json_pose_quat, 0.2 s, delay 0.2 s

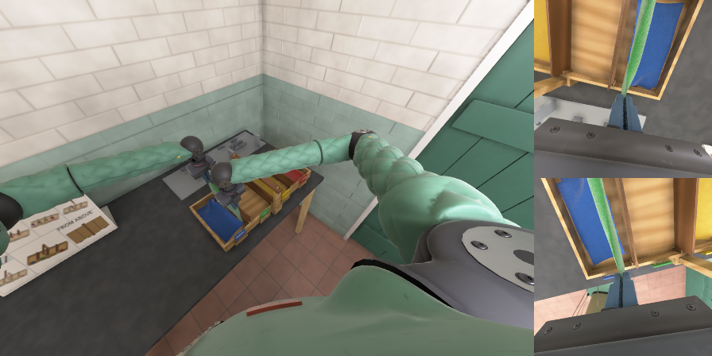R 581 -44 211, 3 -6 -100, 42 -90 7, 3. L 770 46 210, 3 -6 -100, -43 90 -7, 3. Base. Head -20 48. Camera 141 -27 863, 62 -23 -75, -34 -94 0
{"right": {"position": [0.581, -0.044, 0.211], "rotation": [0.035, 0.975, 0.217, 0.008], "gripper": 0.003}, "left": {"position": [0.770, 0.046, 0.210], "rotation": [0.006, -0.220, 0.975, -0.033], "gripper": 0.003}, "base": [0.000, 0.000, 0.000], "head": [-0.350, 0.837]}

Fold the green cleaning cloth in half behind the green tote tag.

{"right": {"position": [0.591, -0.063, 0.176], "rotation": [0.071, 0.973, 0.221, 0.016], "gripper": 0.004}, "left": {"position": [0.782, 0.028, 0.175], "rotation": [0.015, -0.219, 0.973, -0.072], "gripper": 0.006}}
